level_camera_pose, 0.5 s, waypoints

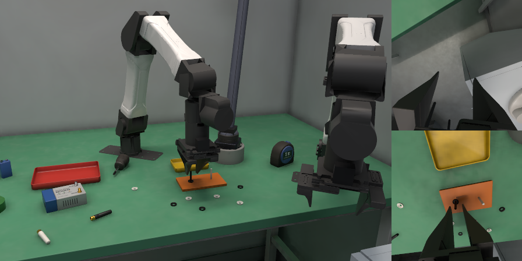R -7 400 878, 1 100 -1, 95 0 30, 24. L 247 331 584, -1 100 2, 94 2 -33, 75. Camera 443, 0 32 95, 100 -1 0
R498600470501600499595500530024 L562583396499600502594502467075

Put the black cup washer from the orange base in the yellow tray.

R498605470500600500595500530024
